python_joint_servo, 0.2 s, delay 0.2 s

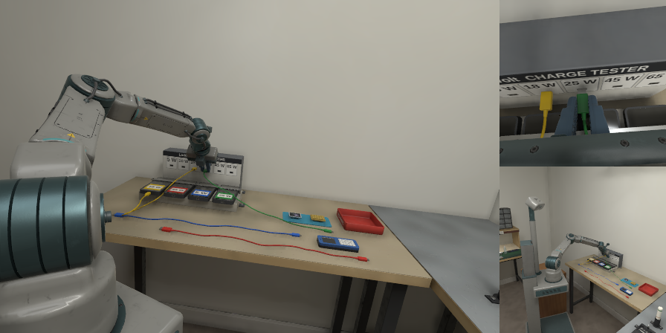R joints -53 67 -67 80 97 45 -55, 769 237 110, 61 21 -76, 32 -95 -1, 15. Torso joints 480. Base. Camera -110 -335 401, 89 38 -25, 41 -91 9
arm.servo_j([-0.932, 1.173, -1.177, 1.405, 1.686, 0.788, -0.967])
arm.gripper.move(0.015)
torso.move(0.480)
base.move(0.000, 0.000, 0.000)

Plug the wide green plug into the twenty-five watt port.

arm.servo_j([-0.911, 1.188, -1.174, 1.355, 1.668, 0.788, -0.932])
arm.gripper.move(0.000)
